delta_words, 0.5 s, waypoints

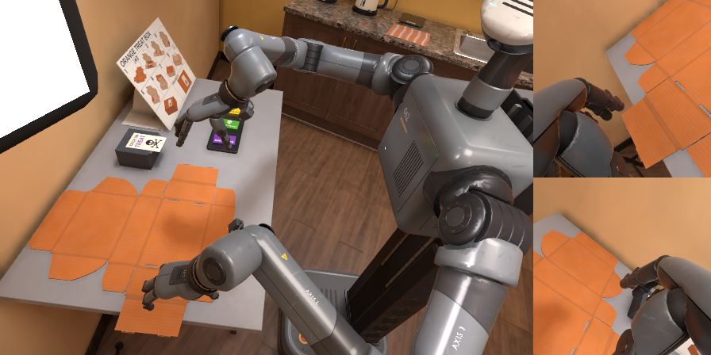R -91 505 574, 0 100 0, -100 0 8, 96, tips 17 -13 122, 29 106 123, 6 107 125, -18 107 121. L -90 631 255, 8 100 3, 99 -8 -8, 96, tips 17 13 122, 29 -106 123, 6 -107 125, -18 -107 121. Base. Camera 804, 9 73 68, 99 -12 0

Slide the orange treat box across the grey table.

R right 0 L left 12 down 60 away 23 tipnear 1 tipright 1t500500500i500500500m500500500 B500500500
